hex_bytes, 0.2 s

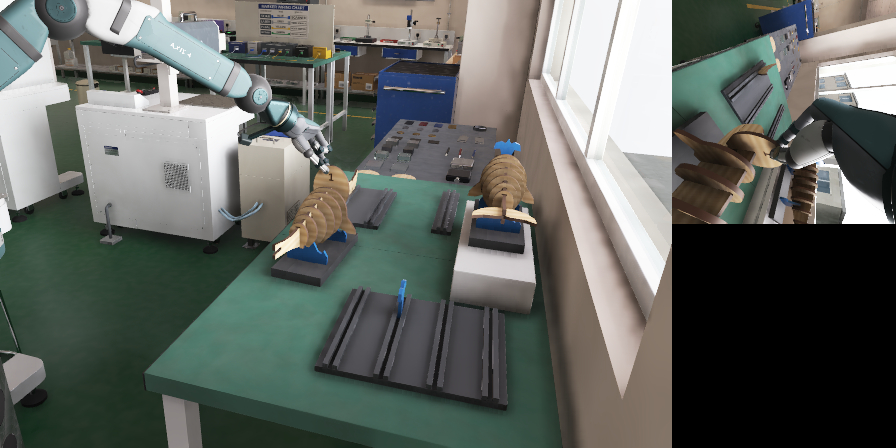R -10 350 1132, 57 80 -16, 36 -7 93, 0, tips 16 37 125, 17 53 126, 6 45 64. Base. Camera 541, 1 40 92, 100 -3 0

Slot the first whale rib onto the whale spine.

84D7F48607FA7EC7EFFFC800800800800800800800800800800800800
